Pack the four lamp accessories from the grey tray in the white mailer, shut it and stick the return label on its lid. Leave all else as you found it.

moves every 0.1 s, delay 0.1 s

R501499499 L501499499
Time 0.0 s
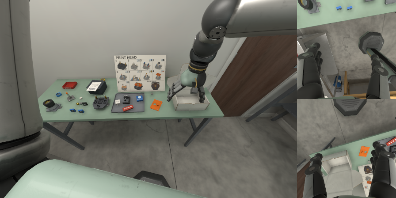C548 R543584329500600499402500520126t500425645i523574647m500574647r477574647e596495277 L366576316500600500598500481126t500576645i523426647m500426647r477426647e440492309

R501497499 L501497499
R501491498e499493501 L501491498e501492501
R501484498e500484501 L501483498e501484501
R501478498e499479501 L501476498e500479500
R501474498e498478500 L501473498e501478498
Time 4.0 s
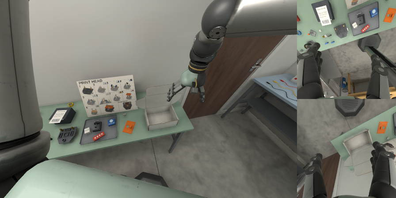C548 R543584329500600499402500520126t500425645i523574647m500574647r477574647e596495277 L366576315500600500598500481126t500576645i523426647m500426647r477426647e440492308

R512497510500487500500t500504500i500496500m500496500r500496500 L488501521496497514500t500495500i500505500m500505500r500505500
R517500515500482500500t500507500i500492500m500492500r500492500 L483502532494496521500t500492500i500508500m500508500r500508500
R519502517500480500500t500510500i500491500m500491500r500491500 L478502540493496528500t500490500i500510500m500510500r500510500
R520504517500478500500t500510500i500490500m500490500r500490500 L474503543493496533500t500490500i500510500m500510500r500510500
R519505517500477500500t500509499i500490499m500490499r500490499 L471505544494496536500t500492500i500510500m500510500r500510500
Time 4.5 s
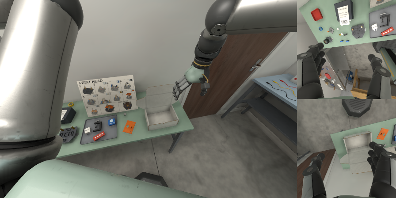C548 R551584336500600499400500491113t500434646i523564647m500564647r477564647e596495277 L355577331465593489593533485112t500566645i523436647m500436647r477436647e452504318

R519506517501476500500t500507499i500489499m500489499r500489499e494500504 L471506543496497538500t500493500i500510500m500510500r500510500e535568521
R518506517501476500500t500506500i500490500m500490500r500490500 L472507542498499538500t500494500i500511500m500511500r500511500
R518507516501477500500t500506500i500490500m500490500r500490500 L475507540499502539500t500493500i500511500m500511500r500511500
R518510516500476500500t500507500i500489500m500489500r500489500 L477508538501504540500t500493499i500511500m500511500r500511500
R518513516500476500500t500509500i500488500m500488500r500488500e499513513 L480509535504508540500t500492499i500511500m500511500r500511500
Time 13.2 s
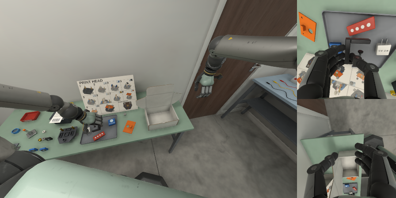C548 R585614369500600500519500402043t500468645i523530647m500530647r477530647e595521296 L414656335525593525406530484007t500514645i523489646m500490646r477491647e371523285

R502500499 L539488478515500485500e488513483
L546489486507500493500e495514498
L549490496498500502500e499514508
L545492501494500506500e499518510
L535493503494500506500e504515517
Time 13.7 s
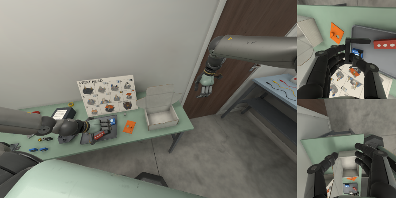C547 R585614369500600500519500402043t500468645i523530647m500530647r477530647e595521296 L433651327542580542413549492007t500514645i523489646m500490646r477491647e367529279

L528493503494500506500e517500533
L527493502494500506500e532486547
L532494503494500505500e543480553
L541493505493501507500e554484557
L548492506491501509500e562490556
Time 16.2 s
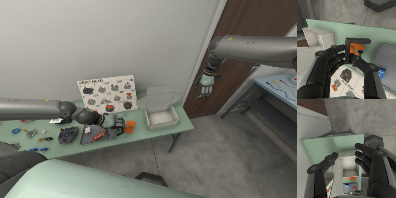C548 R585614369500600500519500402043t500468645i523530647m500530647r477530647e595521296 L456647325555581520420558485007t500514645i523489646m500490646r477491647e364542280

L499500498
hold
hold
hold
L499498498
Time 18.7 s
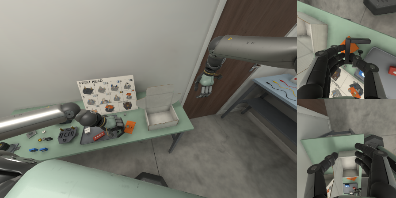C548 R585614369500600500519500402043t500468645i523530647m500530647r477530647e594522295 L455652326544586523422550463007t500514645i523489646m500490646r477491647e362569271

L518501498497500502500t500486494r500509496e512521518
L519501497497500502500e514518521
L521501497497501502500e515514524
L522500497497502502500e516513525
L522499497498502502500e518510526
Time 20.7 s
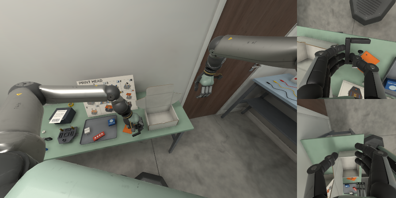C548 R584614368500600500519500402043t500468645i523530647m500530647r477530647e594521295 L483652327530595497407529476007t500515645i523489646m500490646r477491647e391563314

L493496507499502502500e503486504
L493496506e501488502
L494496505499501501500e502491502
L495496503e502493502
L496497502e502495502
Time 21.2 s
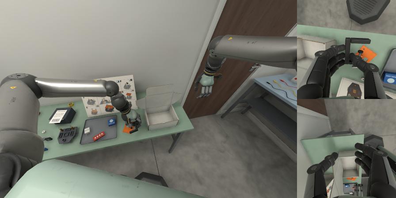C548 R584614368500600500519500402043t500468645i523530647m500530647r477530647e594521295 L479651331528596495406526478007t500515645i523489646m500490646r477491647e392556315

L497498501
hold
hold
L510496504500500502500
L521493509501501505500
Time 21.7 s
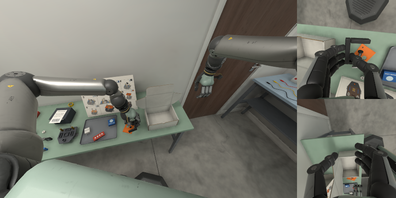C548 R584614368500600500519500402043t500468645i523530647m500530647r477530647e594521295 L477650332528596494406526478007t500515645i523489646m500490646r477491647e391555315

L534491515502501507500
L543491520502500508500
L551493523502500510500e573490530
L553497524502501511500e582490524
L549501522502501510500
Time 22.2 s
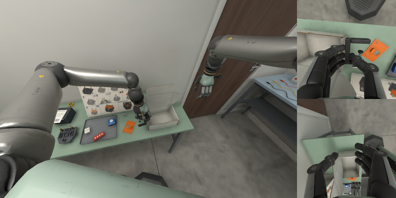C548 R584614369500600500519500402043t500468645i523530647m500530647r477530647e594521295 L493647340517599496403515479007t500515645i523489646m500490646r477491647e418551328

L542504518502500508500e570494506
L529504512502500506500e553492501
L518502508502501504500e535495499
L507501504e517500499
L501499501e507501499
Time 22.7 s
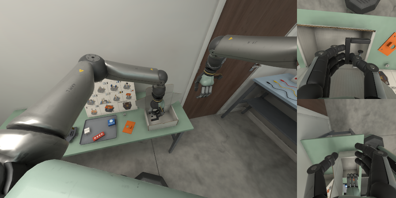C548 R584614368500600500519500402043t500468645i523530647m500530647r477530647e594521295 L515649352500600499402500481007t500515645i523489646m500490646r477491647e450547332

L499499499
hold
hold
Lt500487495m500509496r500508497
hold
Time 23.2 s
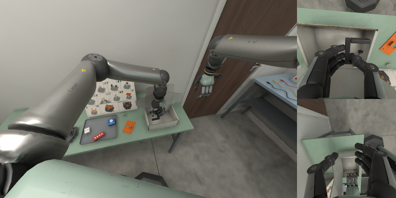C548 R584614368500600500519500402043t500468645i523530647m500530647r477530647e594521295 L516648352500600500402500481007t500515645i523489646m500490646r477491647e452547332

L499499499
L498499499
L498500499
hold
L499499499
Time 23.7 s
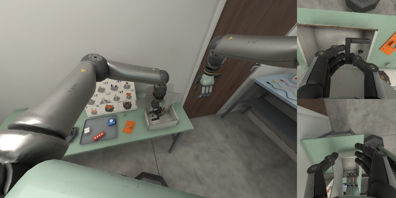C548 R584614368500600500519500402043t500468645i523530647m500530647r477530647e594521295 L516649352500600500402500481007t500515645i523489646m500490646r477491647e451547332

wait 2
L498509498
L497520498
L497527498
L498530499
L499531498
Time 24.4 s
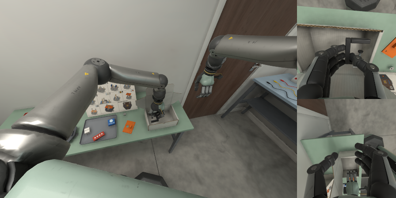C548 R584614368500600500519500402043t500468645i523530647m500530647r477530647e594521295 L515656352500600500402500481007t500515645i523489646m500490646r477491647e452552332

L499530498
L499523499
L499517499e507511498
L499513499e506508498
L499510498e507507499
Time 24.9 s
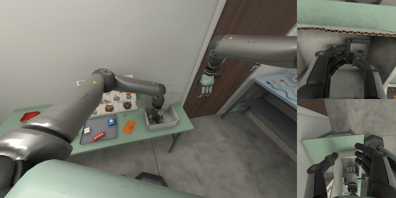C548 R584614368500600500519500402043t500468645i523530647m500530647r477530647e594521295 L515671352500600500402500481007t500515645i523489646m500490646r477491647e455561331

L500506499
L499501499
hold
hold
L499500499t500490496i500506498m500506498r500506498
L499497498t500496499i500502499m500502499r500502499
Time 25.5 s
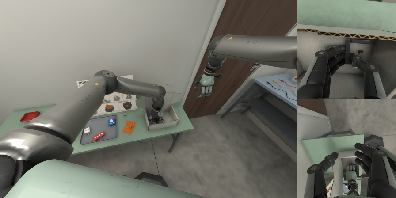C548 R584614368500600500519500402043t500468645i523530647m500530647r477530647e594521295 L515674352500600500402500481007t500515645i523489646m500490646r477491647e456563331

L499488498t500501500i500499500m500499500r500499500
L499475499
L499461500i500499500m500499500r500499500
L499453499t500500499i500499500m500499500r500499500
L498452498500502500500t500503500i500496500m500495500r500494500e493469502
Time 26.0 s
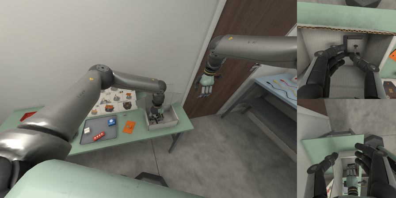C548 R584614368500600500519500402043t500468645i523530647m500530647r477530647e594521295 L515662352500600500402500481010t500517645i523488646m500489646r477489647e453557331

L494456498500506500500t500507500i500493500m500492500r500490500
L487467496500516500500t500510500i500490500m500489500r500488500
L477481493499525501500t500511500i500488500m500488500r500488500
L467490491500530501500t500512500i500488500m500488500r500489500
L460494489500531500500t500508500r500492500
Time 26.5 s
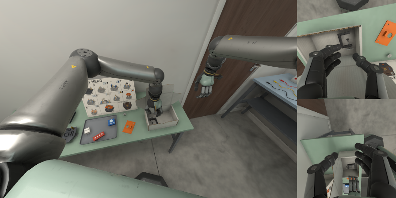C548 R584615368500600500519500402043t500468645i523530647m500530647r477530647e594521295 L509645350500600500400500504030t500525645i523478646m500478646r477477647e444543332

L451498486500530500500t500504500e457487494
L443501483500529500500
L439502482500527501500
L438503482500525501500
L437504482500522501500
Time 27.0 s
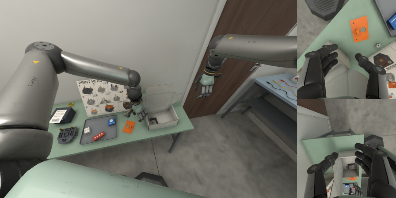C548 R584614368500600500519500402043t500468645i523530647m500530647r477530647e594521295 L479644342500600500420500560045t500532645i523470646m500470647r477470647e419536327

L438506482499519500500e444508474
L439507483500514500500e445512469
L438508482500510501500e447514464
L439509482500506501500e449520458
L439510483500503501500
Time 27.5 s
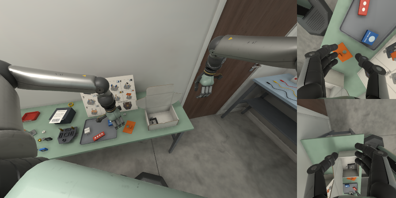C548 R584614368500600500519500402043t500468645i523530647m500530647r477530647e595521295 L445648332500600500440500580045t500532645i523470646m500470647r477469647e387541311

L439511482
L441511482
L446510483
L453508485500500501500
L467505490
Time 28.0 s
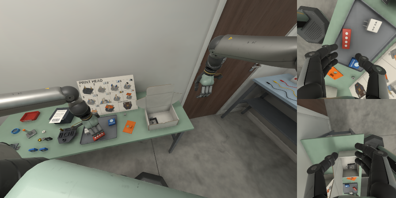C548 R585614369500600500519500402043t500468645i523530647m500530647r477530647e595521295 L413654324501600500441501581045t500532645i523470646m500470647r477469647e365551282

L479503493
L490501496
L497500498
hold
hold
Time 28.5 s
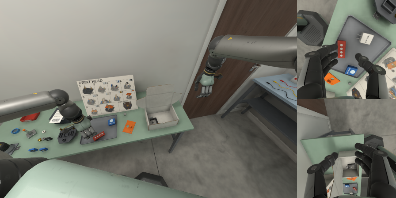C548 R585614369500600500519500402043t500468645i523530647m500530647r477530647e594521295 L405656322500600500442500581045t500532645i523470646m500470647r477469647e360554271

hold
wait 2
L502499499
L503499499
hold
hold
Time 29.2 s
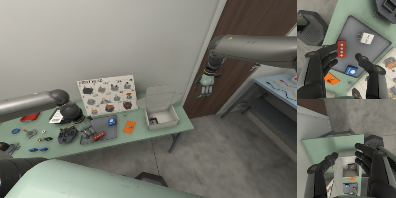C548 R585614369500600500519500402043t500468645i523530647m500530647r477530647e594521295 L405656322500600500442500581045t500532645i523470646m500470647r477469647e361554272

hold
L506506499
L511513500500499500500
L515518501
L517520501500499500500
L513517500e509504518
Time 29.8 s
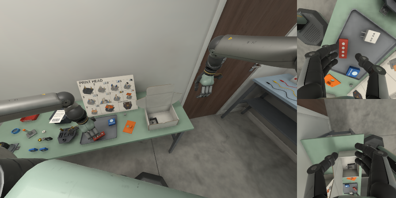C548 R585614369500600500519500402043t500468645i523530647m500530647r477530647e595521296 L409661322500600500441500581045t500532645i523470646m500470647r477469647e363553278

L508514499
L504512498
L501510499
L500505500
L499502501e501505500
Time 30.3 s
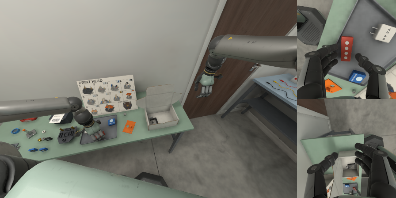C548 R584614369500600500519500402043t500468645i523530647m500530647r477530647e595521295 L413670322500600499440500580045t500532645i523470646m500470647r477469647e366555284

L498502502e501505501
L497503503
L498501505
L497500503
L497499504
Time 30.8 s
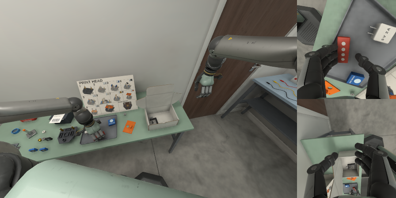C548 R585614369500600500519500402043t500468645i523530647m500530647r477530647e595521295 L412672324500600500440500580045t500532645i523470646m500470647r477469647e366557284

L497498503
L499496501
L501495498
L504497495
L504501495
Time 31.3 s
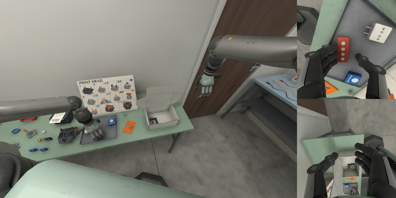C548 R585614369500600500519500402043t500468645i523530647m500530647r477530647e595521295 L410671325500600499440500580045t500532645i523469646m500470646r477469647e366557284

L503504496
L501505498
L500505499
L500504499
L501502499
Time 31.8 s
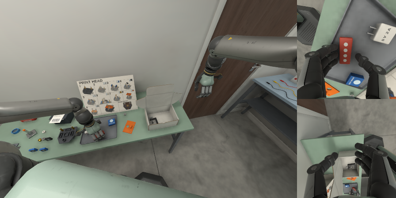C548 R585614369500600500519500402043t500468645i523530647m500530647r477530647e594521295 L411673324500600500440500580045t500532645i523469646m500470646r477469647e366557285

hold
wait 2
Lt500496500i500503500m500503500r500504500
Lt500492500i500507500m500507500r500507500
Lt500489500i500510500m500510500r500510500
Lt500489500i500511500m500511500r500511500
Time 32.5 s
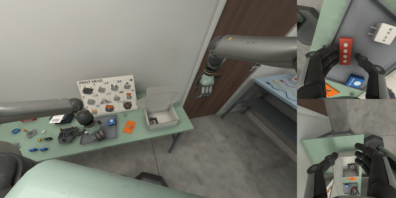C548 R585614369500600500519500402043t500468645i523530647m500530647r477530647e594521295 L411674324500600500440500580039t500529645i523472646m500472646r477472647e366557285

Lt500497499i500501500m500501500r500502500
Lt500493497i500502499m500502499r500503499
Lt500487495i500504498m500504498r500504498
Lt500487495i500506498m500506498r500506498
Lt500487496i500507498m500507498r500507498
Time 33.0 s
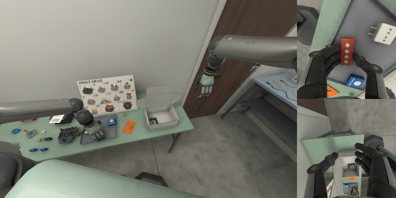C548 R584614369500600500519500402043t500468645i523530647m500530647r477530647e594521295 L411674324500600500440500580028t500523645i523477646m500477647r477478647e366557285

hold
hold
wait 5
L501492498
L500480498
L502467500500499500500
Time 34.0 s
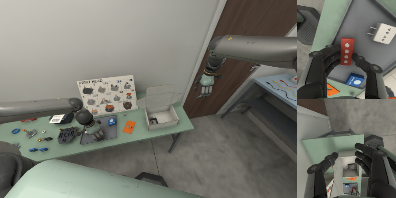C548 R585614369500600500519500402043t500468645i523530647m500530647r477530647e595521295 L411672324500600499440500580027t500523644i523477646m500478646r477478646e366557284

L506458501500498500500
L519458503500495500500
L538468508500490500500
L554478513500486501500e526491549
L563486515500483500500e536491557
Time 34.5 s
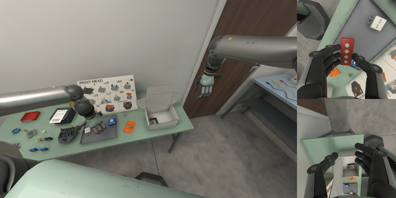C547 R585614369500600500519500402043t500468645i523530647m500530647r477530647e595521296 L420654327501600500434500575027t500523644i523477646m500478646r477478646e367554286

L567489516500482500500e544493557
L567491514500481499500e550493553
L567490514500481499500e556487549
L566491514500482499500e559489543
L566492514500482500500e560493537
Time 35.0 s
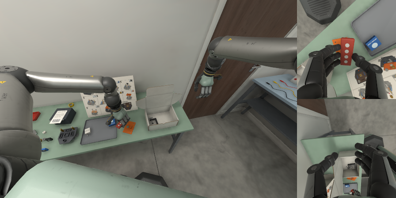C548 R584615368500600500519500402043t500468645i523530647m500530647r477530647e595522295 L458649336500600500411500546027t500522644i523477646m500478646r477478646e391549314

L567493514500481500500e563490531
L567494515501481499500e564493525
L566496514500482499500e565494518
L565497513500482499500e566494513
L564497514500482500500e567499507
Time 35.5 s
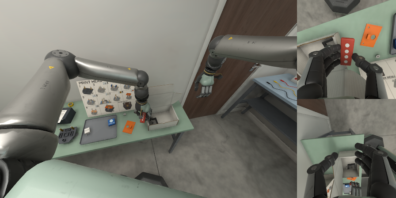C548 R584614368500600500519500402043t500468645i523530647m500530647r477530647e594521295 L494645344499600499401500512027t500522644i523477646m500478646r477478646e426543330

L562499513500483499500
L556504511500485500500
L544504509501487500500
L530504506501491499500
L516503503501495499500
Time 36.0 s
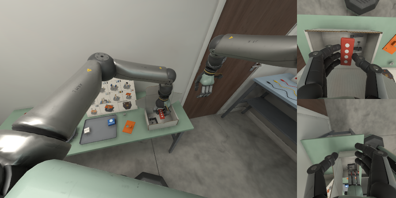C548 R584614368500600500519500402043t500468645i523530647m500530647r477530647e594521295 L522645351499600499401499485027t500522644i523477646m500478646r477478646e458546331

L505501501
hold
hold
L499499499
hold
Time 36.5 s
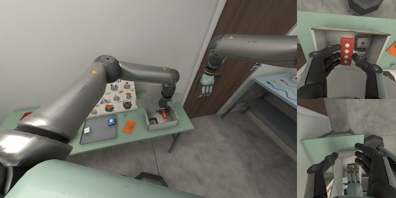C548 R584614368500600500519500402043t500468645i523530647m500530647r477530647e594521295 L527646352500600500402500481027t500522644i523477646m500478646r477478646e462547330

hold
hold
L498499499
L497499499
L497499499
hold
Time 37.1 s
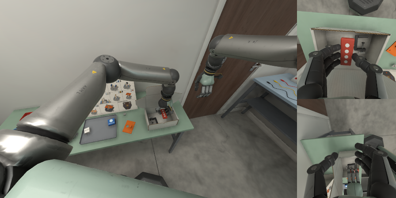C548 R584614368500600500519500402043t500468645i523530647m500530647r477530647e594521295 L527646352500600500402500481027t500522644i523477646m500478646r477478646e462547330

hold
L498510502500499500500
L497521504500498500500
L497529502500498500500t500489497r500508498
L498532501
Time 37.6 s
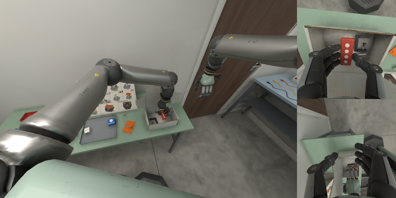C548 R584614368500600500519500402043t500468645i523530647m500530647r477530647e594521295 L526651353499600500402499479027t500522644i523477646m500478646r477478646e463551330

L498535499e508521496
L499533498e511520496
L499527498e510517496
L499520499
L499514500
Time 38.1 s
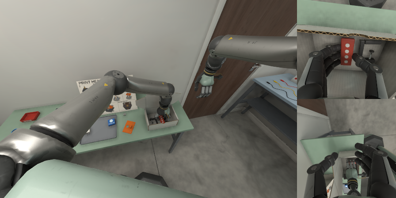C548 R584614368500600500519500402043t500468645i523530647m500530647r477530647e594521295 L526670354499600500402499479027t500523645i523478646m500478646r477478646e466562328

L498512498
L498506499
hold
hold
hold
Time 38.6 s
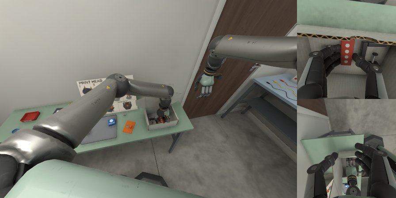C548 R584614369500600500519500402043t500468645i523530647m500530647r477530647e594521295 L526674354500600500402500479027t500523645i523478646m500478646r477478646e468565328

L499501498t500494498i500503499m500503499r500503499
L499500498t500499500i500500501m500501500r500500501
Lt500501500i500499500m500499500r500499500
L498497498
L498487498t500501500i500499500m500499500r500499500
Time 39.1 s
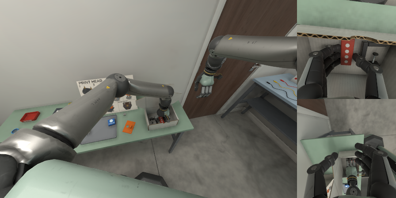C548 R584614368500600500519500402043t500468645i523530647m500530647r477530647e594521295 L526674354500600500402500479029t500524645i523477647m500477646r477478647e468565328

L499474499t500501500i500499500m500499500r500499500
L499460499t500505500i500495500m500495500r500495500
L498451499t500510500i500492500m500492500r500492500
L494448498500502500500t500512500i500489500m500489500r500489500e489467504
L485453495499506500500t500512500i500488500m500488500r500488500
